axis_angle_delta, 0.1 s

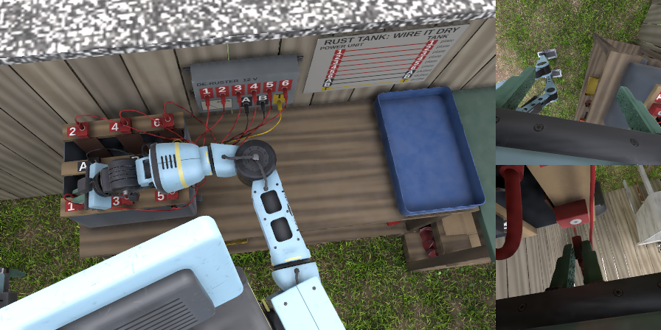R 557 127 1032, 28 71 -64, -93 36 0, 12. L 356 317 1100, 0 -1 -100, 93 -36 0, 110. Base. Camera 123 -150 2075, 28 -15 -95, -45 -89 1

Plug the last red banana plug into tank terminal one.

right position: -0.3 -0.1 -0.4; rotation: 0.36 0.63 0.69 0.7; gripper: 0.0
left position: 0.0 0.0 0.0
base: 0.0 0.0 0.0
